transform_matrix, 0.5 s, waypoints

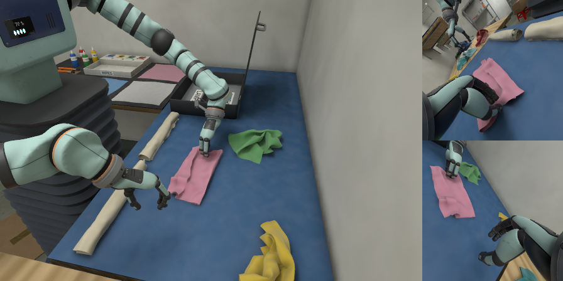R 439 -215 102, 2 1 -100, 91 42 2, 34, tips 13 16 104, 18 63 105, 4 63 105. L 479 106 12, 0 -4 -100, 2 100 -4, 7, tips 13 -31 103, 18 -51 104, 4 -52 104. Base. Camera 662 -528 527, -21 79 -58, 97 25 0
right matrix: -0.421 0.907 0.018 0.439 0.907 0.421 0.006 -0.215 -0.002 0.019 -1.000 0.102; gripper: 0.034; thumb: 0.013 0.016 0.104; index: 0.018 0.063 0.105; middle: 0.004 0.063 0.105
left matrix: -1.000 0.020 -0.002 0.479 0.020 0.999 -0.038 0.106 0.001 -0.038 -0.999 0.012; gripper: 0.007; thumb: 0.013 -0.031 0.103; index: 0.018 -0.051 0.104; middle: 0.004 -0.052 0.104
base: 0.000 0.000 0.000

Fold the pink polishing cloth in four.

right matrix: -0.421 0.907 0.018 0.439 0.907 0.421 0.006 -0.216 -0.002 0.019 -1.000 0.102; thumb: 0.013 0.016 0.105; index: 0.018 0.062 0.105
left matrix: -1.000 0.020 -0.003 0.478 0.020 0.999 -0.040 0.102 0.002 -0.040 -0.999 0.010; gripper: 0.000; thumb: 0.014 -0.040 0.100; index: 0.018 -0.046 0.102; middle: 0.004 -0.049 0.103
